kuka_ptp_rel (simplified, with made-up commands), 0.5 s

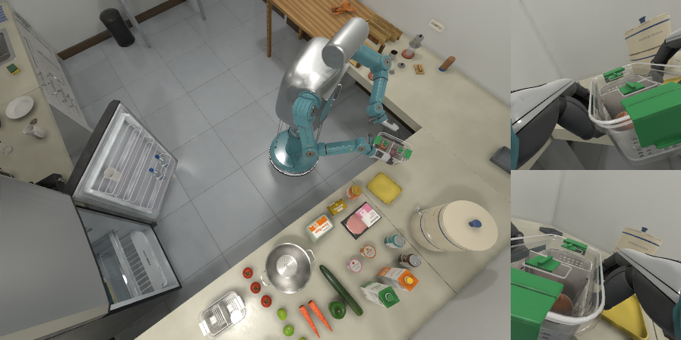R joints 22 8 -28 98 -9 -48 52, 584 -74 710, 41 34 -85, 91 -18 36, 25, tips 14 28 123, 20 67 125, 4 69 125. L joints 63 33 -92 102 -10 -60 116, 561 68 709, 41 -34 -85, -91 -17 -37, 30, tips 15 -24 124, 21 -70 125, 4 -69 125. Torso joints 298. Base. Camera 264 -908 1974, -24 28 -93, 85 53 -6

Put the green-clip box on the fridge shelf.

R: PTP_REL {A1 0.17, A2 -0.01, A3 0.02, A4 -0.35, A5 0.13, A6 0.14, A7 -0.01}
R: GRIP(27.1)
L: PTP_REL {A1 0.04, A2 -0.14, A3 0.00, A4 -0.35, A5 0.12, A6 0.21, A7 -0.02}
L: GRIP(30.3)
SET_base({forward -143.2, left 0.9, turn_left -0.22})
